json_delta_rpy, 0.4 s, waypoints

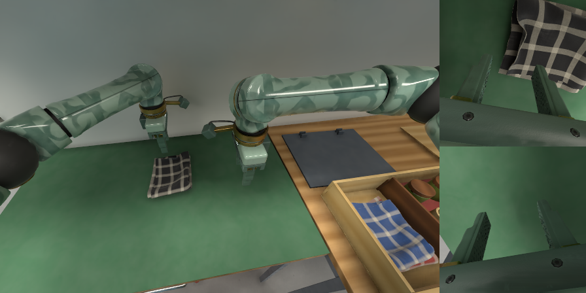R 435 -121 123, 0 0 -100, 100 -1 0, 57. L 613 94 86, -1 0 -100, -100 0 1, 49. Base. Head -10 46. Camera 180 -14 492, 68 -12 -72, -17 -98 0

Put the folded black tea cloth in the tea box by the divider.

{"right": {"position": {"x": 2.0, "y": 6.7, "z": -1.2}, "rotation": {"roll": 0.0, "pitch": -0.2, "yaw": 0.3}}, "left": {"position": {"x": -10.5, "y": 14.1, "z": 3.0}, "rotation": {"roll": 0.0, "pitch": 0.0, "yaw": -1.0}}, "base": {"forward": 0.0, "left": 0.1, "turn_left": 0.0}}
